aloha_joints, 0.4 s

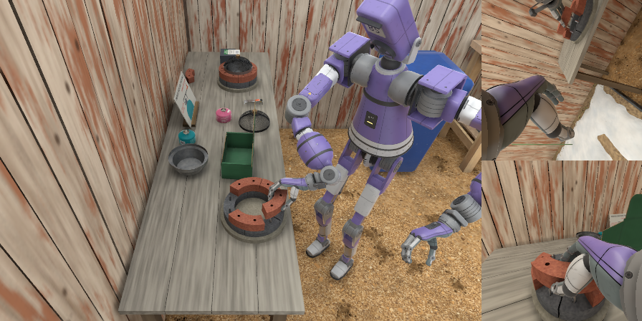R joints 86 1 -109 74 26 -104 168, 560 -12 148, 64 -2 -77, 24 -94 22, 40, tips 15 18 124, 21 74 125, 4 72 125, -12 73 122. L joints 93 101 -120 112 -67 -6 99, 380 450 151, 52 33 -79, -68 72 -15, 62, tips 15 -9 125, 21 -85 126, 4 -85 126, -12 -86 122. Torso joints 513. Base. Camera 1201 534 1109, -48 -57 -67, -77 64 1
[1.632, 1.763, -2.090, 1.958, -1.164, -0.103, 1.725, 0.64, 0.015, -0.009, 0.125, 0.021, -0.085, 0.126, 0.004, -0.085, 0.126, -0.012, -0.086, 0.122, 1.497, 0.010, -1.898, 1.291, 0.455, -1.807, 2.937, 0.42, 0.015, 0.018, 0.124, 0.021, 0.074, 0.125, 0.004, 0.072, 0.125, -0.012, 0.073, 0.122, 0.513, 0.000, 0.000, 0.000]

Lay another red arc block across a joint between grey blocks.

[1.633, 1.764, -2.092, 1.959, -1.166, -0.103, 1.726, 0.64, 0.015, -0.008, 0.125, 0.021, -0.085, 0.126, 0.004, -0.085, 0.126, -0.012, -0.087, 0.122, 1.462, 0.005, -1.878, 1.263, 0.412, -1.797, 2.923, 0.27, 0.018, 0.059, 0.109, 0.021, 0.051, 0.119, 0.004, 0.061, 0.122, -0.012, 0.068, 0.121, 0.513, 0.000, 0.000, 0.000]
